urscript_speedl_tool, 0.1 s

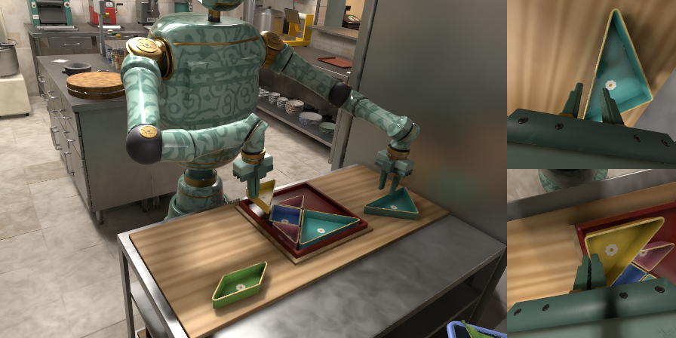R 47 587 954, 9 99 6, 81 -11 57, 3. L 499 610 1081, 0 100 0, 62 0 -78, 30. Base. Camera 681, 4 47 88, 100 -8 0

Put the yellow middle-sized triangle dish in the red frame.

speedl(in_tool([-0.007, -0.003, 0.034, 0.01, 0.00, 0.05]), a=5) # right
rq_move(255) # right
speedl(in_tool([0.000, 0.002, 0.018, 0.00, 0.00, 0.00]), a=5) # left
rq_move(185) # left
set_base([0.000, 0.000, 0.00])
